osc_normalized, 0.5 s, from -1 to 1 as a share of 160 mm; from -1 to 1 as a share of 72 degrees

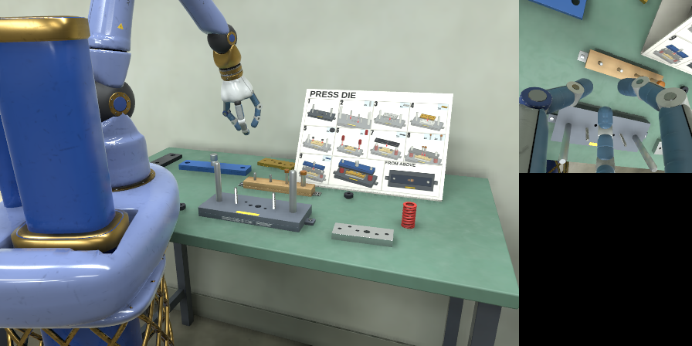R 365 -266 191, 22 -19 -96, -51 -86 6, 32, tips 0 -24 147, 21 12 147, -21 12 147. Base. Camera -790 -335 469, 94 3 -34, 2 -100 -3

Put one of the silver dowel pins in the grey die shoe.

[0.099, -0.101, -0.610, 0.136, 0.153, 0.000, 0.55, 0.000, 0.000, 0.000, 0.000, 0.000, 0.000, 0.000, 0.000, 0.000, 0.000, 0.000, 0.000]
